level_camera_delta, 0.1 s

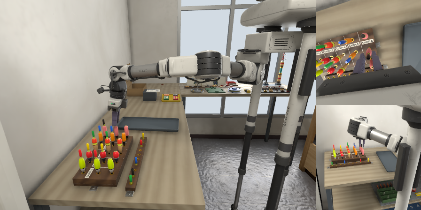R -202 336 763, -16 99 1, 7 1 100, 21. Base. Camera 457, -1 32 95, 100 2 0

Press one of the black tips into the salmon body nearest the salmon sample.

R501498500500500500503 B500500500
